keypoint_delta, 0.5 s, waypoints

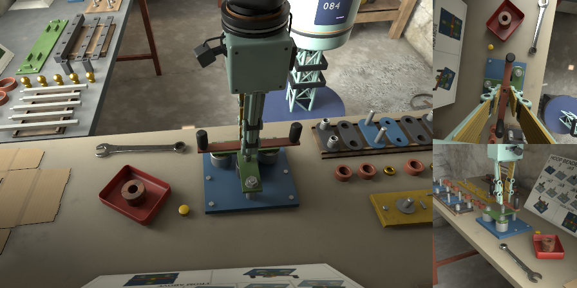R 43 429 382, 0 100 1, -7 -1 100, 25. Camera 562, -4 76 65, 100 5 0

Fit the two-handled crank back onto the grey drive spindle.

R500508501499499523502500474
